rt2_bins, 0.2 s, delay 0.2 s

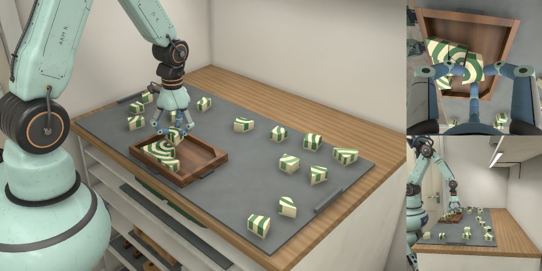R 382 8 958, -1 0 -100, 91 -41 -1, 35, tips 0 -27 133, 22 13 133, -21 12 133. Base. Camera -277 -825 1592, 58 63 -52, 72 -69 -3

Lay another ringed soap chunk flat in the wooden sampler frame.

0 127 127 124 128 128 128 218 128 128 128 128 128 128 128 128 128 128 128 128
